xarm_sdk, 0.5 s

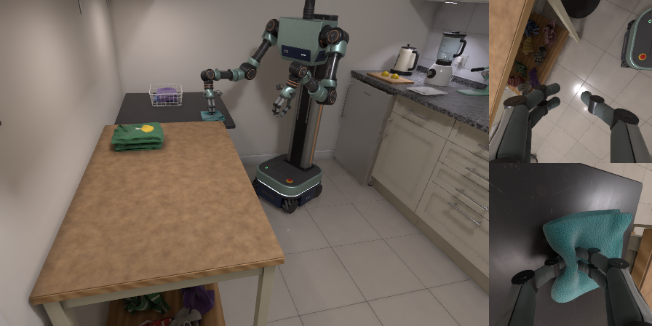R 593 -245 -19, 15 34 -93, 37 85 38, 10, tips 0 -12 144, 12 14 145, -12 15 146. L 519 255 117, 27 -14 -95, -96 0 -27, 31, tips 0 24 145, 12 -24 146, -12 -23 146. Base. Camera 1629 1168 632, -60 -62 -50, -74 67 5
right.set_servo_cartesian([593.1, -244.7, -18.6, 158.0, 0.0, 156.5])
right.set_gripper_position(65)
right.move_thumb(0.0, -12.4, 144.4)
right.move_index(11.5, 13.8, 145.3)
right.move_middle(-11.5, 14.8, 145.7)
left.set_servo_cartesian([519.2, 254.8, 117.0, -164.0, -7.6, -92.1])
left.set_gripper_position(206)
left.move_thumb(0.0, 24.3, 145.4)
left.move_index(11.5, -23.6, 146.5)
left.move_middle(-11.5, -23.2, 146.4)
base.move(0.0, 0.0, 0.0)

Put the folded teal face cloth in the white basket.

right.set_servo_cartesian([594.2, -241.2, 3.6, 157.1, 0.8, 156.9])
right.set_gripper_position(0)
right.move_thumb(0.0, 12.4, 130.1)
right.move_index(11.5, -6.7, 136.8)
right.move_middle(-11.5, -5.8, 136.8)
left.set_servo_cartesian([519.2, 254.9, 116.9, -164.0, -7.6, -92.1])
left.set_gripper_position(205)
left.move_thumb(0.0, 24.6, 145.4)
left.move_index(11.5, -24.0, 146.6)
left.move_middle(-11.5, -23.1, 146.3)
